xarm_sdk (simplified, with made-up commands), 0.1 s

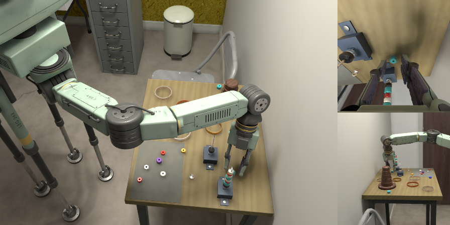R 838 130 38, 10 -33 -94, 96 28 0, 36. Base. Camera 911 -391 875, -34 54 -77, 84 54 1
arm.set_servo_cartesian([837.9, 130.4, 38.2, 179.9, 20.2, 106.1])
arm.set_gripper_position(254)
base.move(0.0, 0.0, 0.0)

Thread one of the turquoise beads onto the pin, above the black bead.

arm.set_servo_cartesian([838.0, 126.7, 27.4, 179.9, 20.2, 106.1])
